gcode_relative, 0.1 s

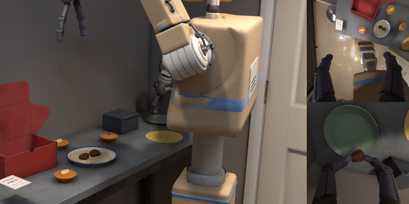R 377 -639 58, 28 0 -96, 0 100 0, 30, tips 0 -23 145, 0 23 146. L 398 153 493, 1 0 -100, 0 -100 0, 126, tips 0 75 146, 0 -74 147. Base. Camera -261 1464 681, 28 -92 -26, -95 -30 3

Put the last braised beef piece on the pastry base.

T1 G91 G1 X0.0 Y1.3 Z1.4 A0.0 B0.0 C0.0 S15.2
